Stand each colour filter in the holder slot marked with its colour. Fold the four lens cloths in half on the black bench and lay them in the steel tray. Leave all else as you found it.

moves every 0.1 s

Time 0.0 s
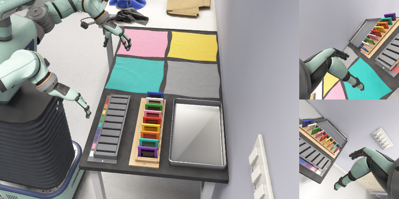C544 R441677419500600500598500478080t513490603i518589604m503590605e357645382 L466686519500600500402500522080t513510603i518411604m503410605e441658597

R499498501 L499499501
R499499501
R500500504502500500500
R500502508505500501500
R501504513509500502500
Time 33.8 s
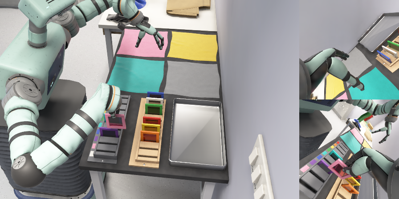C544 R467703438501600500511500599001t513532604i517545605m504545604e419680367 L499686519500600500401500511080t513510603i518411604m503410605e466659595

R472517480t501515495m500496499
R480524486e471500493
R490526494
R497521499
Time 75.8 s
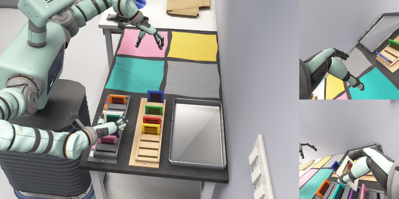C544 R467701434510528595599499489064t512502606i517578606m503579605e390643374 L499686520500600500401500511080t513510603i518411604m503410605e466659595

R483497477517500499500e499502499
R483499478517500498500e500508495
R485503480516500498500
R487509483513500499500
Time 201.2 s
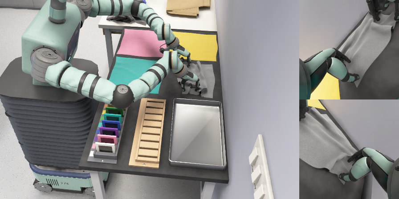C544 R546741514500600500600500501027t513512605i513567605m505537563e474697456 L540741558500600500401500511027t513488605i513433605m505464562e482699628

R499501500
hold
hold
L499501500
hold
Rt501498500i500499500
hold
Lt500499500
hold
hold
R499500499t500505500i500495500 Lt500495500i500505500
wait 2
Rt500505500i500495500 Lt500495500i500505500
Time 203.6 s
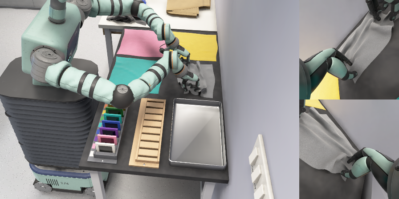C544 R546741514500600500600500501014t513523605i513562606m505537563e474697456 L540741558500600500401500511009t512478604i514449604m505464560e482699628

R499500500i500499500 Li500504499m500500497
Rt500504500 L500500500t500495499
R499501499t500506500 L500501500t500495499i500502500m500500497
Rt500507500 Li500502500
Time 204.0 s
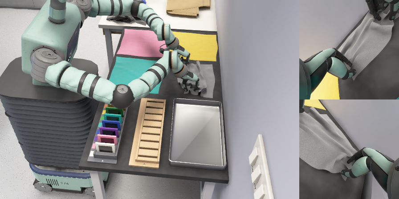C544 R546741514500600500600500501012t512524605i513562606m505537563e474697456 L540741558500600500401500511002t513473603i514453603m505464557e482699628

Rt500507499 Lt500495499i500503500m500500498
Rt500505498i500496499 L500501500t500495499m500500498
Rt501510497i501492499m500500498 Lt500495499i500502499m500499498
Rt501513496i501489498m500500497 L500502500i500503499
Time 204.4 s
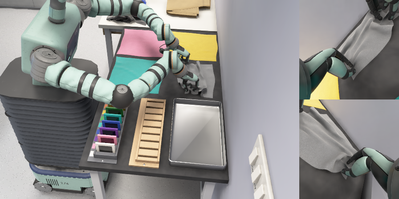C544 R546741514499600500600501501005t513529604i513556605m505537561e474697456 L540741558500600500401500511000t513471603i514455603m505463553e482699628

Rt500501500i500497501m500500501 Lt500495499
R500500500i500498501m500500502 Lm500499499
R500500500i500498501 L500501500t501494499
R500501500i500496500
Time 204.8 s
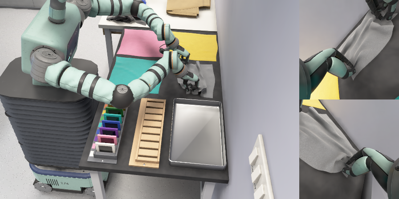C544 R546741514500600500600500501001t513530604i513551605m505537563e474697456 L540741558500600500401500511000t513471603i514456603m505462552e482699628

R499502500i500495500 Li500502500
Ri500495500
R499502500500500500500 Lt501493499
Rt500505499i501494498m500500499 Li501503499
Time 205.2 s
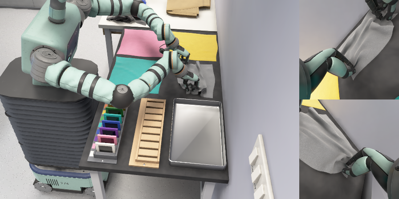C544 R546741514501600500600499501001t513529605i513550606m505537563e474697457 L540741558500600500401500511000t513471603i514456603m505462552e482699628

Rt501510497i502490496m500500497
Rt501512496i502488495 L501501500t501492498i501504499
Rt501509497m500500497 Li500504499
Ri501492497m500500497 L500501500
Lt501492498
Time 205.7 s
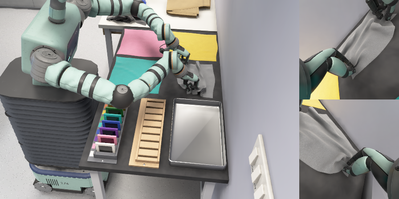C544 R546741514500600500600500501000t513533604i514546604m505537558e474697457 L540741558500600500401500511000t513470604i514457604m505462552e482699627

Rm500500497 Li501505498
Lt501491497
Rm500500497
hold
Rm500500498
Rm500500498
Rm500501498
hold
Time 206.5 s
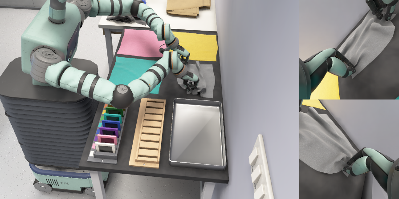C544 R546741514500600500600500501000t513533604i514546604m505538553e474697457 L540741558500600500401500511000t513470604i514457604m505462552e482699628

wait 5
R499499500 L500499500
R499496500 L500496500
R499491499 L500491500
R497484500 L498485501
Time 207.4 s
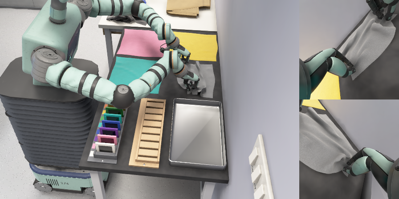C544 R546740514500600500600500501000t513534604i514546604m505538553e474697456 L540740558500600500401500511000t513469603i514457604m505462552e482698628

R495478500 L496479501
R494476500500501500500 L496477501
R493476500 L497476501
R492476500500501500500 L497476501
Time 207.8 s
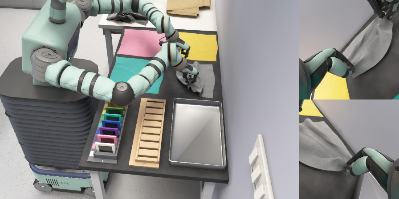C544 R544730514500600500600500500000t513534604i514546604m505538553e474692455 L539731559500600500401500511000t513469603i514457604m505462552e482693629

R491477500500502500500 L496476502
R490476500 L495476503
R489476500500501500500 L495476502
R489476500500502501500 L495476502t501493498
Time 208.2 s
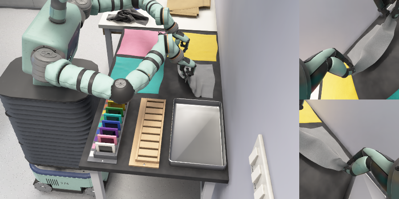C544 R540720514501600500600499498000t513534604i514546604m505538553e474686453 L538720560500600500401500511000t513469603i514457604m505462552e482687630

R490477500500502501500 L495476502
R490476500 L495476502
R490476500500501500500 L495475502500499500500
R490476500500502500500 L495476503
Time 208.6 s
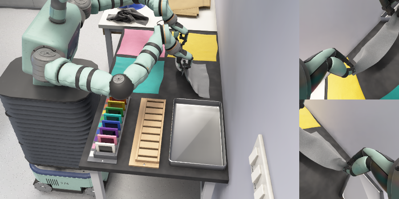C544 R536710514500600500600500495000t513534604i514546604m505538553e474680452 L536710561500600500400500510000t513468603i514456604m505462552e482681631

R489477500 L495476503
R489477500500501501500 L495476502
R490476500500502501500 L495476502
R490476500 L496476502
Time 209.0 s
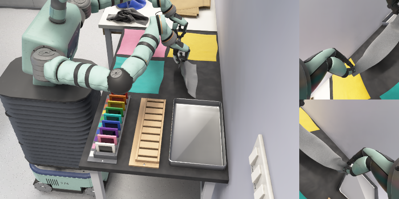C544 R532700514500600500600500493000t513534604i514546604m505538553e473673451 L534700562500600500400500510000t513468603i514456604m505462552e482675631

R490476500499501500500 L495476502
R490477500499502500500 L495477502
R491480500 L496479502
R493485500500501500500 L496483502
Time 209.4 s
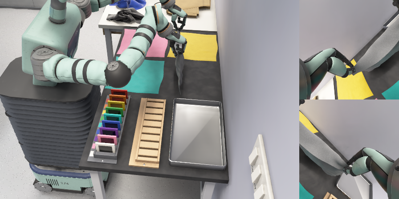C544 R528691514500600500600500491000t513534604i514546604m505538553e472666451 L533691563500600500400500510000t513468603i514456604m505462552e481669631

R495489500 L497489501
R497493500 L498493500
R498496500
hold
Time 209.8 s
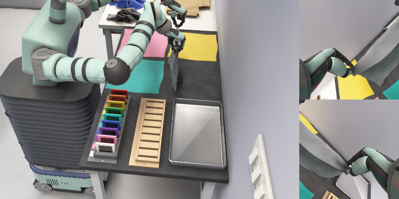C544 R527688514500600500600500490000t513534604i514546604m505538553e472664452 L532688564500600500400500510000t513468603i514456604m505462552e481668631

hold
hold
hold
hold
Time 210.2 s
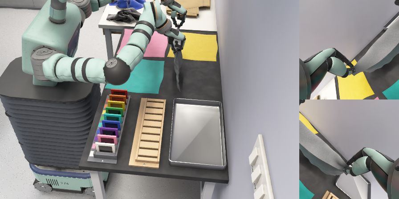C544 R527688514500600500600500490000t513534604i514546604m505538553e472664452 L532688564500600500400500510000t513468603i514456604m505462552e481668631

hold
hold
hold
hold
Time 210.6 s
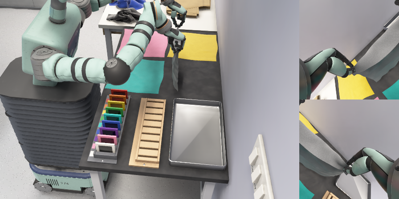C544 R527688514500600500600500490000t513534604i514546604m505538553e472664452 L532688564500600500400500510000t513468604i514456604m505462552e481668631

hold
hold
hold
hold
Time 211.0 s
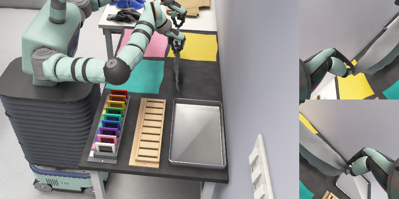C544 R527688514500600500600500490000t513534604i514546604m505538553e472664452 L532688564500600500400500510000t513468604i514456604m505462552e481668631

hold
hold
hold
hold
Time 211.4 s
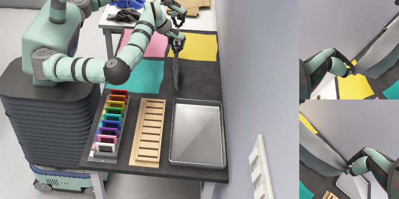C544 R527688514500600500600500490000t513534604i514546604m505538553e472664452 L532688564500600500400500510000t513468603i514456604m505462552e481668631

hold
hold
hold
hold
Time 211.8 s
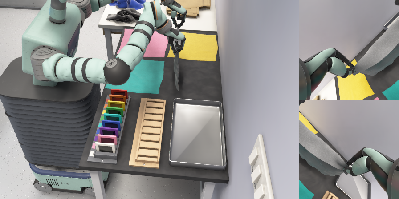C544 R527688514500600500600500490000t513534604i514546604m505538553e472664452 L532688564500600500400500510000t513468603i514456604m505462552e481668631

hold
hold
hold
hold
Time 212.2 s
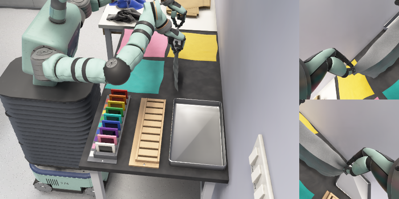C544 R527688514500600500600500490000t513534604i514546604m505538553e472664452 L532688564500600500400500510000t513468603i514456604m505462552e481668631

hold
hold
hold
hold
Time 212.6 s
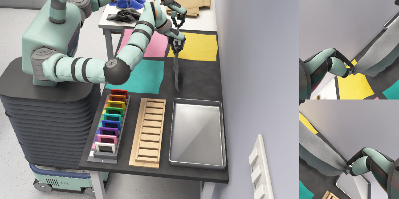C544 R527688514500600500600500490000t513534604i514546604m505538553e472664452 L532688564500600500400500510000t513468603i514456604m505462552e481668631

hold
hold
hold
hold
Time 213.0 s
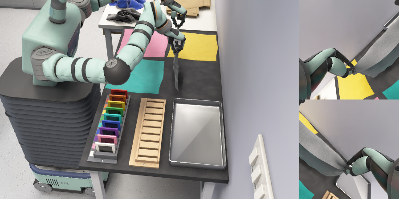C544 R527688514500600500600500490000t513534604i514546604m505538553e472664452 L532688564500600500400500510000t512468603i514456604m505462552e481668631

hold
hold
hold
hold
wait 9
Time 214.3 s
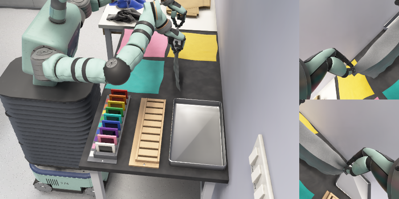C544 R527688514500600500600500490000t513534604i514546604m505538553e472664452 L532688564500600500400500510000t512468603i514456604m505462552e481668631

hold
hold
hold
hold
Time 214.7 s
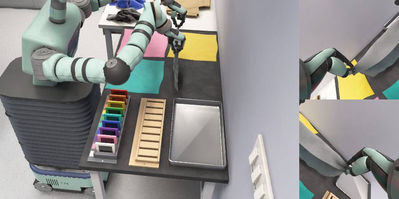C544 R527688514500600500600500490000t513534604i514546604m505538553e472664452 L532688564500600500400500510000t512468603i514456604m505462552e481668631

hold
hold
hold
hold
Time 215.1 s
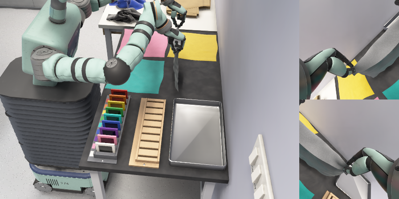C544 R527688514500600500600500490000t513534604i514546604m505538553e472664452 L532688564500600500400500510000t512468603i514456604m505462552e481668631

hold
hold
hold
hold
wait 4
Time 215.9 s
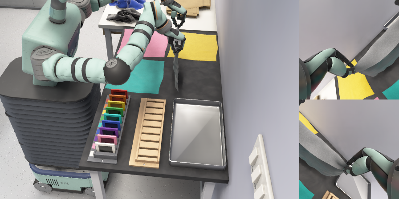C544 R527688514500600500600500490000t513534604i514546604m505538553e472664452 L532688564500600500400500510000t512468603i514456604m505462552e481668631

hold
hold
hold
hold
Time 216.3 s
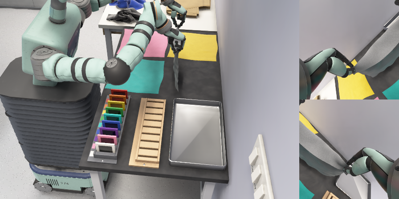C544 R527688514500600500600500490000t513534604i514546604m505538553e472664452 L532688564500600500400500510000t512468603i514456604m505462552e481668631

R499499499 L500499499
R501501499 L501501499
R504504499501500500500 L503504499
R506507499 L506507498
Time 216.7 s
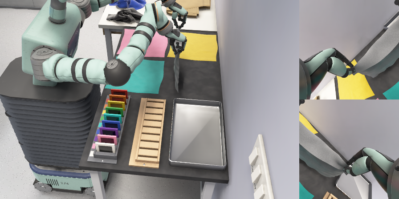C544 R529690514500600500600500490000t513534604i514546604m505538553e472665452 L534690563500600500400500510000t512468603i514456604m505462552e481669631

R509510498 L509509498
R511511498 L511511498
R512511499 L512512498
R512512499 L512511498
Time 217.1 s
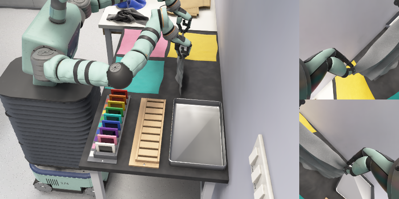C544 R535695513499600500600501490000t513534604i514546604m505538553e473669453 L540695563500600500400500510000t512468603i514456604m505462552e483672629

R513511498 L513511499
R513511498 L513512498
R512512498 L512511498
R512512499 L512512498
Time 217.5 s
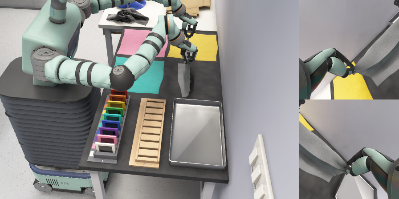C544 R541701513499600500600501490000t513534604i514546604m505538553e475674455 L546701562499600500400499510000t512468604i514456604m505462552e484677626

R512512499 L512512499
R512512498 L512512499
R512511498 L512512498
R512512498 L512512498
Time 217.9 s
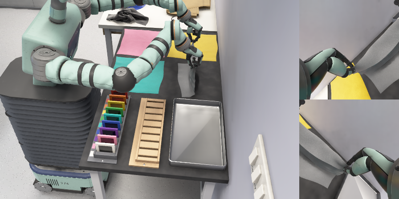C544 R547707512499600500600501490000t513534604i514546604m505538553e476678458 L552708561499600500400499510000t512468604i514456604m505462552e486681623

R512512498 L512511498
R512512499 L512511498
R512511499 L512512499
R512512498 L512512499
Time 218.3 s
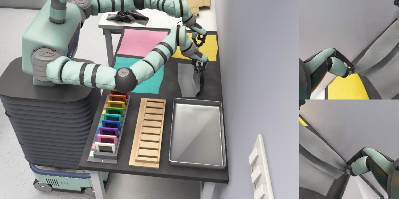C544 R553713512499600500600501490000t513534604i514546604m505538553e477681461 L558714561499600500400499510000t512468604i514456604m505462552e487684620

R512512498 L512512498
R511512498 L512512498
R509513498 L509513499
R505514500 L504514499
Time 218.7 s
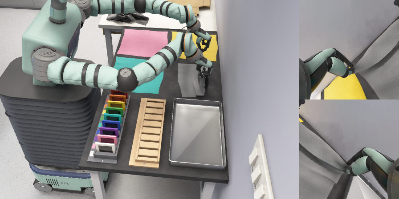C544 R558720511499600500600501490000t513534604i514546604m505538553e478684465 L563720560499600500400499510000t512468604i514456604m505462552e488687616

R496513500 L496513500
R488512501 L488512501
R484510501 L484510502
R483510501 L483510502
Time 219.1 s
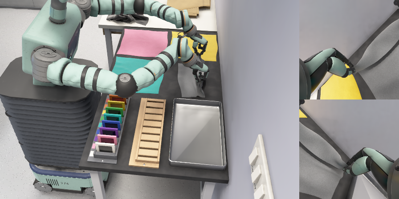C544 R554726511500600500600500490000t513534604i514546604m505538553e477688462 L559726561500600500400500510000t512468603i514456604m505462552e487691619

R482510502 L483510501
R483510501 L483510501
R483509501 L484509502
R483509501 L484509502
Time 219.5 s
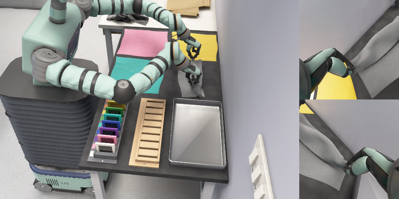C544 R547731512500600500600500490000t513534604i514546604m505538553e475691457 L552731561500600500400500510000t512468603i514456604m505462552e484694624

R486508501 L485508501
R489506501 L489505500
R492503501 L492503500
R495501500 L495501500
